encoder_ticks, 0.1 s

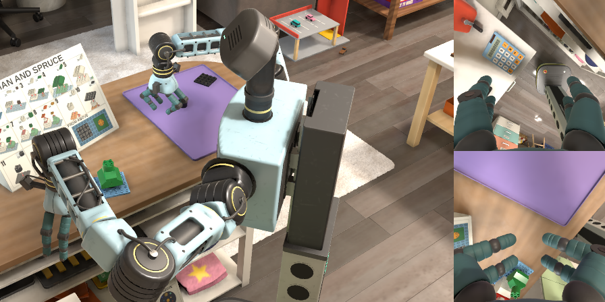R joints 69 79 -68 117 -93 93 47, 409 -336 142, 0 1 -100, -99 16 0, 32, tips 18 -24 109, 19 24 110, -19 24 110, -19 -24 110. L joints 151 77 -129 120 111 -102 131, 369 323 287, 0 0 -100, 0 -100 0, 112, tips 19 66 131, 19 -66 131, -19 -66 131, -19 66 131. Torso joints 640. Base. Camera -160 1095 1231, 19 -75 -63, -96 -27 3
2837,2942,1270,3376,994,3101,2580,32,18,-24,109,19,24,110,-19,24,110,-19,-24,110,3769,2919,579,3412,3316,887,3538,112,19,66,131,19,-66,131,-19,-66,131,-19,66,131,640,0,0,2048

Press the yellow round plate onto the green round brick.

2807,3121,1270,3392,1037,3049,2526,34,18,-26,109,19,25,110,-19,25,110,-19,-25,110,3769,2918,579,3412,3315,887,3538,112,19,66,131,19,-66,131,-19,-66,131,-19,66,131,640,0,0,2048
